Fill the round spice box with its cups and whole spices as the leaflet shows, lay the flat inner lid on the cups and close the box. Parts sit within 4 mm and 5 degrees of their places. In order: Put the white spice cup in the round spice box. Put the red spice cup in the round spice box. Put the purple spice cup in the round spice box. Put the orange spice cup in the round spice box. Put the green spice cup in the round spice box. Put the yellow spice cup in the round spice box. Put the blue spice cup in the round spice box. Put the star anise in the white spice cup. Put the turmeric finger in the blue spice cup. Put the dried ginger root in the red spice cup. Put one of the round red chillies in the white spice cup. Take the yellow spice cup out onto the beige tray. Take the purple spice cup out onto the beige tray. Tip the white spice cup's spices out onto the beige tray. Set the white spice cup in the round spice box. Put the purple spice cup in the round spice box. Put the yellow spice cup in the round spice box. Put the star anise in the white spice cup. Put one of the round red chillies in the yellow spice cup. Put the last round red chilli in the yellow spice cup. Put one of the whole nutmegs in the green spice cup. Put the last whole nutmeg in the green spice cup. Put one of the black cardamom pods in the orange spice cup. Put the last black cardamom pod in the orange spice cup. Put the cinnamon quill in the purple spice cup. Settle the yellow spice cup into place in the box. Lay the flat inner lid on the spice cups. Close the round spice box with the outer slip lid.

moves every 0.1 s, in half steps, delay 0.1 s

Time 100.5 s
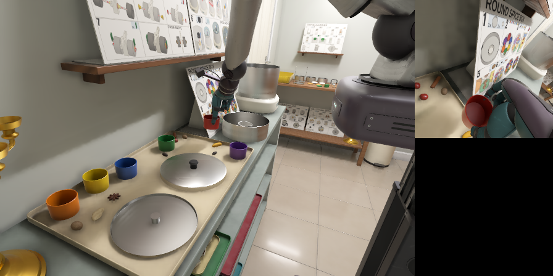C524 R511570467483599500500500600038t515510624i515581625m506545563r490542556l478541551e525446391

R574488618500516500500
R573492620500516500500
R571496619500518500500
R565500611500516500500
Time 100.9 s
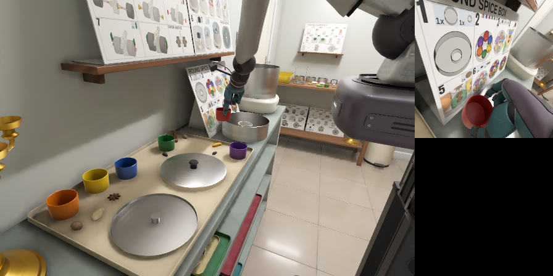C524 R523568486483599501509500600038t515510624i515581625m506545563r490542556l478541551e532444409

R553500595503514501500
R537500566503510501500
R521500536
hold
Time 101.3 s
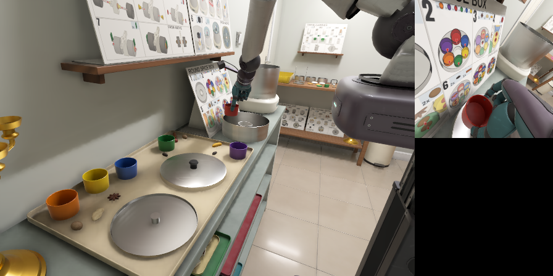C524 R532568503483598503517500599038t515510624i515581625m506545563r490542556l478541551e539446422

hold
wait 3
R501498497
R500498496
hold
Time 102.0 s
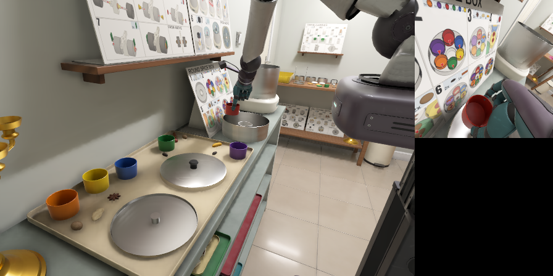C524 R533568505483598504518499598038t515510624i515581625m506545563r490542556l478541551e539447423

hold
hold
R500518500
R500536500
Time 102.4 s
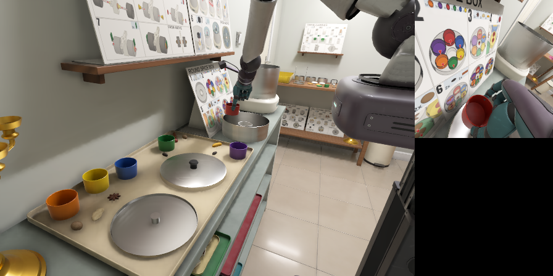C524 R533568504483598504518499598038t515510624i515581625m506545563r490542556l478541551e539447423

R500552500
R500556500
R502556499
R502554499
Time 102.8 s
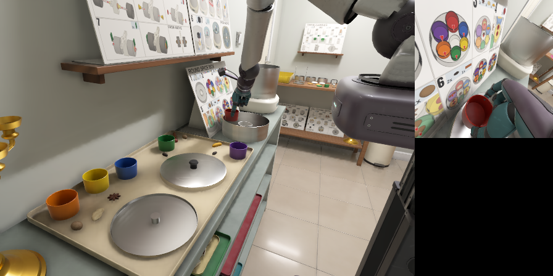C524 R533576505483598504518500598038t515510624i515581625m506545563r490542556l478541551e537453425

R501548497t502516499r499501500l500501499
R501544497
R501536497
R502528499
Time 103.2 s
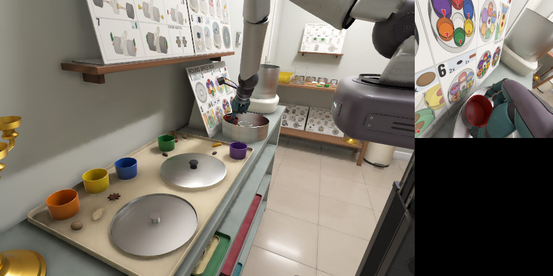C524 R533584505483598504518500598038t515510624i515581625m506545563r490543556l478542551e534460426

R500516500
hold
hold
hold
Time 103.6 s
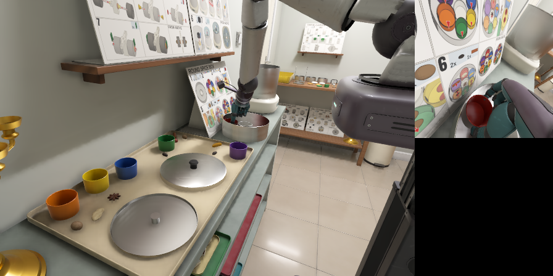C524 R533587505483598504518499598038t515510624i515581625m506545563r490543556l478542550e533463427

Rt502512499i501489499
Rt501504500i500496500
Rt500499500i500501500
Rt500497500i500503500
Rt500495500i500505500
Rt500493500i500508500m500499505r500499502l500498504
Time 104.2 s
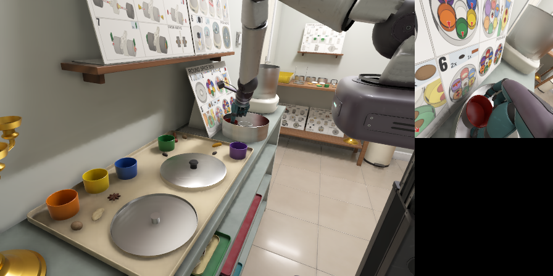C524 R533587505483598504518499598042t515508624i515584625m506545563r490543556l478542550e533463427

Rt500495500m500498507r500498506l500499503
R504500498t500498500i500503500m500499509r500499504l501498506
R503496497m500500506r500499503l501499502
R504478489499498498500t500501500m500501504r500500502l501498504
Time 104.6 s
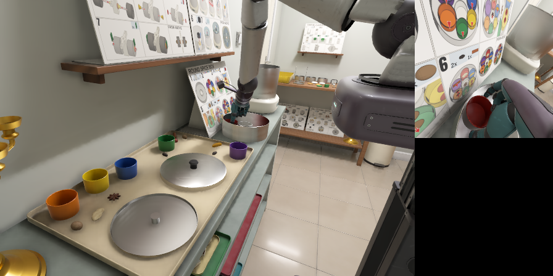C524 R533587505483598504518499598049t515502624i515591625m506543571r490541561l478540555e533463427

R503458479499496498500m500500502
R507440448498488496500r500500502
R509434414499480494500m500500501r500500502l500500502e503422446
R509438386498472492500r500500502e498420428
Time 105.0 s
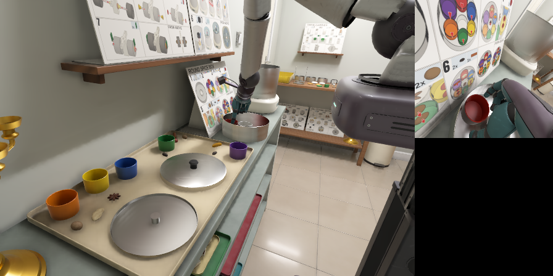C524 R533581500484599503514500599049t515503624i515590625m506543574r490541563l479539558e534458425

R507450369499468489500r500500502
R504470361499466489500
R500488357499466489500
R494500355499466489500r500499501
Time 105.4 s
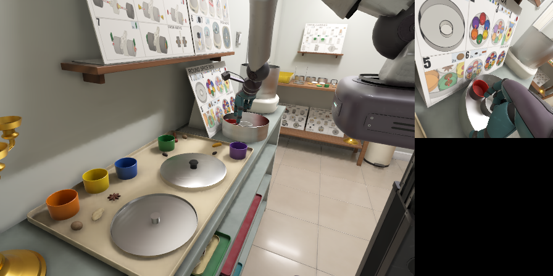C524 R534573479490599500497499600049t515503624i515590625m506544574r490541565l478539559e532446412

R493506356501466488500
R492508354501468488500
R496504359501470488500e470508377
R497502376500474491500
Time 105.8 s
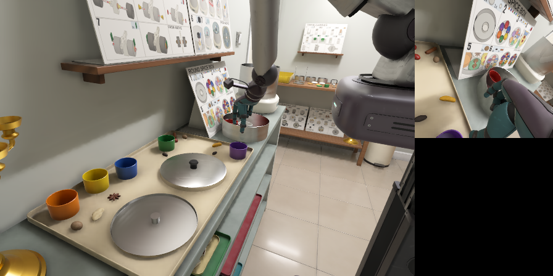C524 R532574455496600500478500598049t515503624i515590625m506544574r490540566l478539559e526445395

R498500402501478493500
R500500438
hold
hold
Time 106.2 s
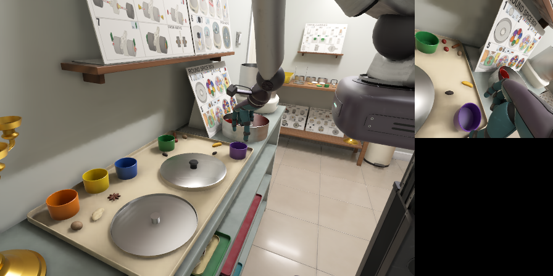C524 R532574440500600500467500594049t515503624i515590625m506544574r490540566l478539559e523446379

hold
hold
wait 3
R503500503
hold
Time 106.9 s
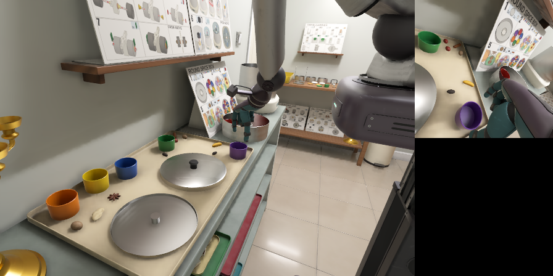C524 R532574439500600500467500594049t515503624i515590625m506544574r490540566l478539559e523446378

hold
hold
hold
R500522500
R499546498
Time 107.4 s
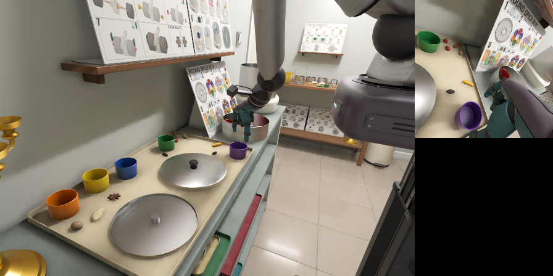C524 R532574439500600500467500594049t515503624i515590625m506544574r490540566l478539559e523446378

R499560498
R502556499
R503546501
R504536500
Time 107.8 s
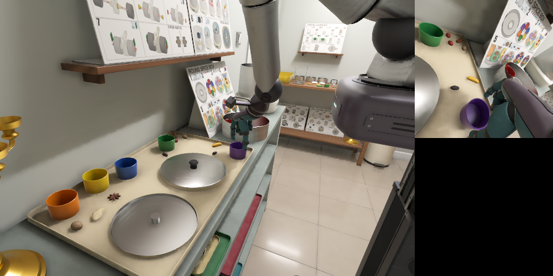C524 R531583439500600500467500594049t515503624i515590625m506544574r490540566l478539559e519455379

R503522501
hold
hold
hold
